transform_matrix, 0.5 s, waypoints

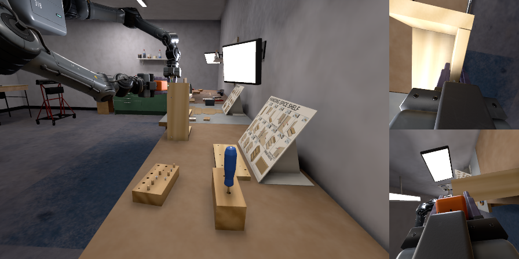R 495 17 1173, 75 66 -4, -1 -5 -100, 46. L 544 262 1139, -7 -28 -96, -97 22 0, 22. Base. Camera 487 -873 1227, 16 95 -28, 99 -17 2
right matrix: 0.659 -0.011 0.752 0.495 -0.751 -0.050 0.658 0.017 0.031 -0.999 -0.042 1.173; gripper: 0.046
left matrix: -0.213 -0.975 -0.066 0.544 -0.933 0.223 -0.281 0.262 0.289 0.002 -0.957 1.139; gripper: 0.022
base: 0.000 0.000 0.000

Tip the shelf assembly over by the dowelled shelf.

right matrix: 0.660 -0.011 0.751 0.500 -0.750 -0.046 0.659 0.033 0.028 -0.999 -0.038 1.173; gripper: 0.036
left matrix: -0.237 -0.969 -0.072 0.545 -0.926 0.247 -0.285 0.256 0.294 -0.001 -0.956 1.139; gripper: 0.000
